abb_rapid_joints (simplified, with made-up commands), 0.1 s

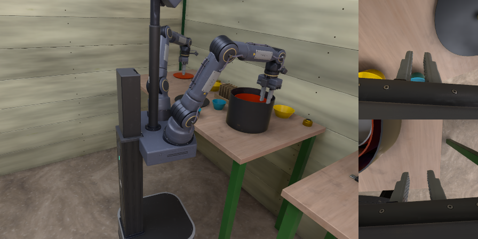R joints -14 20 -11 78 -16 84 -6, 482 -257 247, 0 0 -100, 18 -98 0, 30. L joints 37 19 -2 73 -15 76 -57, 390 550 174, -1 -1 -100, -35 -93 2, 18. Torso joints 589. Base. Camera -397 -1147 681, 37 82 -44, 92 -39 6
T_ROB_R: MoveAbsJ [-13.5,19.9,-11.2,78.4,-16.3,83.6,-5.5], v10, fine, tool0;
T_ROB_R: g_MoveTo 29.6;
T_ROB_L: MoveAbsJ [36.7,18.8,-2.4,73.4,-14.9,76.3,-57.5], v10, fine, tool0;
T_ROB_L: g_MoveTo 18.0;
Set_torso [588.6];
Set_base [0.0,0.0,0.0];

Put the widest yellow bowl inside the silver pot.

T_ROB_L: MoveAbsJ [43.2,22.0,-5.0,67.9,-11.8,76.0,-60.4], v400, fine, tool0;
Set_base [0.0,0.1,0.0];
